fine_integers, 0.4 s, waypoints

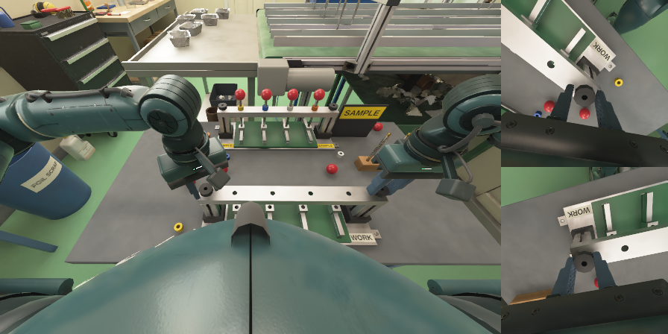R 302 -298 149, 0 0 -100, 1 100 0, 29. L 303 102 148, 0 0 -100, -48 88 0, 35. Base. Head 0 52. Camera 105 0 479, 62 0 -78, 0 -100 0
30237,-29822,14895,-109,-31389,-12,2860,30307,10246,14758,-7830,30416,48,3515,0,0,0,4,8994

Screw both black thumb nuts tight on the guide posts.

30234,-29842,14891,-14586,-27792,-34,0,30321,10227,14742,7055,30589,29,37,-10,-3,0,5,8992
